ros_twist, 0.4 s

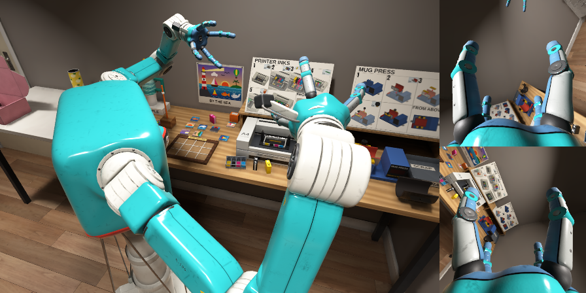R 361 -398 1456, 61 79 -10, 74 -53 41, 126, tips 0 -73 123, 72 0 123, 0 72 123, -72 0 123. L 372 79 1435, 35 -93 -13, -91 -31 -27, 126, tips 0 73 123, 73 0 123, 0 -73 123, -73 0 123. Base. Camera 42 -721 1665, 32 75 -58, 92 -40 -1

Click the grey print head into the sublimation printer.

right_twist: {linear: {x: 0.000, y: 0.000, z: 0.000}, angular: {x: 0.00, y: 0.00, z: 0.00}}
right_gripper: {position: 0.126}
right_thumb: {thumb_x: 0.000, thumb_y: 0.000, thumb_z: 0.000}
right_index: {index_x: 0.000, index_y: 0.000, index_z: 0.000}
right_middle: {middle_x: 0.000, middle_y: 0.000, middle_z: 0.000}
right_ring: {ring_x: 0.000, ring_y: 0.000, ring_z: 0.000}
left_twist: {linear: {x: 0.000, y: 0.000, z: 0.000}, angular: {x: 0.00, y: 0.00, z: 0.00}}
left_gripper: {position: 0.126}
left_thumb: {thumb_x: 0.000, thumb_y: 0.000, thumb_z: 0.000}
left_index: {index_x: 0.000, index_y: 0.000, index_z: 0.000}
left_middle: {middle_x: 0.000, middle_y: 0.000, middle_z: 0.000}
left_ring: {ring_x: 0.000, ring_y: 0.000, ring_z: 0.000}
cmd_vel: {linear: {x: 0.271, y: 0.001}, angular: {z: -0.137}}
